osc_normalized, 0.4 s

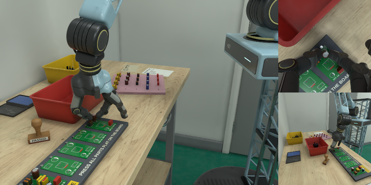R 673 232 46, 7 -29 -96, -90 -42 6, 9, tips 0 -16 175, 30 95 176, 0 16 177, -30 94 176. Camera 507 962 431, 2 -92 -39, -100 -2 0

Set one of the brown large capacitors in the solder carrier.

[0.001, -0.002, -0.012, 0.000, 0.000, 0.001, 1.00, 0.000, 0.000, 0.000, 0.000, 0.000, 0.000, 0.000, 0.000, 0.000, 0.000, 0.000, 0.000]
